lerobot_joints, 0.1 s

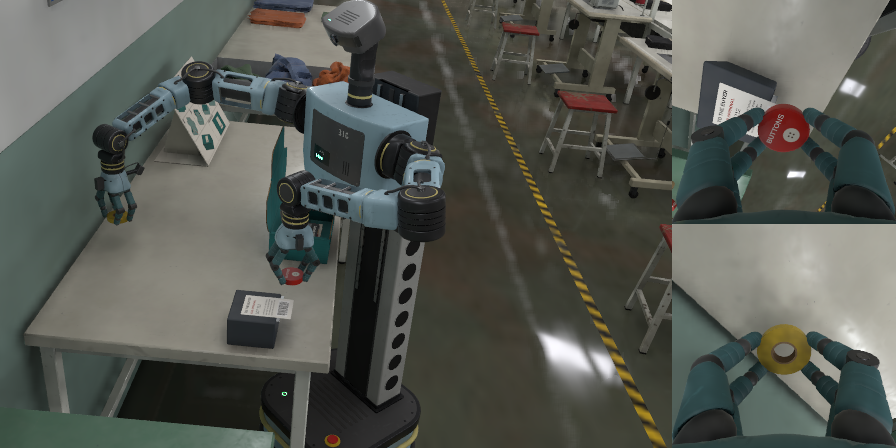R joints 101 59 -120 76 -79 71 96, 527 -414 878, 0 0 -100, -15 99 0, 44, tips 19 -30 131, 19 30 131, -19 27 130, -19 -26 130. L joints 99 50 -105 132 -91 80 -120, 348 138 930, 0 0 -100, -93 35 0, 38, tips 19 27 130, 19 -28 131, -19 -27 131, -19 27 131. Torso joints 692. Base. Camera 1185 1179 1807, -59 -64 -48, -76 64 8
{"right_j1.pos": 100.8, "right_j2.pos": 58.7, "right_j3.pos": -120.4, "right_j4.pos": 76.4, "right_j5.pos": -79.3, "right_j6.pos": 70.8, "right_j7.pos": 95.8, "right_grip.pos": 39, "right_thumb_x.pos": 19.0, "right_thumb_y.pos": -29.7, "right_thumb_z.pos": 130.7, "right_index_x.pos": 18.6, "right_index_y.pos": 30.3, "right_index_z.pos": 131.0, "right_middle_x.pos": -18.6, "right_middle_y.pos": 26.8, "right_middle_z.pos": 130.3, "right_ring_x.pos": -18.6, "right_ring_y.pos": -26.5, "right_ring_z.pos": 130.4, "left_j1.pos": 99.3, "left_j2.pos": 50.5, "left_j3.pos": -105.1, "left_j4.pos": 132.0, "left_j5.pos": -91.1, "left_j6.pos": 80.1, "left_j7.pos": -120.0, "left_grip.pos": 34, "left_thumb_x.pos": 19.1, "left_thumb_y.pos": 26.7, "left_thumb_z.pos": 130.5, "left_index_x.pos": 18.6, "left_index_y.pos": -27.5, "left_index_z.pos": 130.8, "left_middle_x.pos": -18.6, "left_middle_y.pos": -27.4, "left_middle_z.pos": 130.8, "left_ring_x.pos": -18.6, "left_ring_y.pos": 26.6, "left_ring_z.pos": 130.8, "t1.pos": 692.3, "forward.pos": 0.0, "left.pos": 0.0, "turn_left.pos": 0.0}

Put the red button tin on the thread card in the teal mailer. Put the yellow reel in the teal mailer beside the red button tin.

{"right_j1.pos": 100.9, "right_j2.pos": 59.0, "right_j3.pos": -120.5, "right_j4.pos": 76.8, "right_j5.pos": -79.4, "right_j6.pos": 70.7, "right_j7.pos": 96.0, "right_grip.pos": 26, "right_thumb_x.pos": 18.7, "right_thumb_y.pos": -16.2, "right_thumb_z.pos": 127.6, "right_index_x.pos": 19.6, "right_index_y.pos": 9.3, "right_index_z.pos": 125.0, "right_middle_x.pos": -17.6, "right_middle_y.pos": 10.8, "right_middle_z.pos": 126.3, "right_ring_x.pos": -17.6, "right_ring_y.pos": -11.5, "right_ring_z.pos": 126.4, "left_j1.pos": 99.4, "left_j2.pos": 50.6, "left_j3.pos": -105.1, "left_j4.pos": 132.3, "left_j5.pos": -91.1, "left_j6.pos": 80.1, "left_j7.pos": -119.8, "left_grip.pos": 21, "left_thumb_x.pos": 18.6, "left_thumb_y.pos": 15.2, "left_thumb_z.pos": 127.4, "left_index_x.pos": 18.6, "left_index_y.pos": -7.1, "left_index_z.pos": 124.5, "left_middle_x.pos": -18.6, "left_middle_y.pos": -7.1, "left_middle_z.pos": 124.6, "left_ring_x.pos": -18.6, "left_ring_y.pos": 7.0, "left_ring_z.pos": 124.5, "t1.pos": 692.4, "forward.pos": -31.2, "left.pos": 9.0, "turn_left.pos": -4.1}
